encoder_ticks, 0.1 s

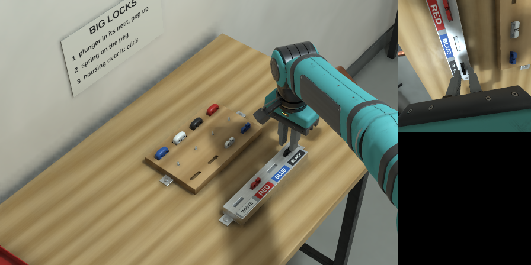R joints 11 -1 112 0 69 56, 617 -103 56, 0 0 -100, 92 40 0, 18. Camera -210 479 1141, 63 -28 -72, -43 -90 -3
2168,2038,3320,2048,2834,2683,18

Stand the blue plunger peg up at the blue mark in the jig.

2143,2069,3266,2048,2858,2708,18
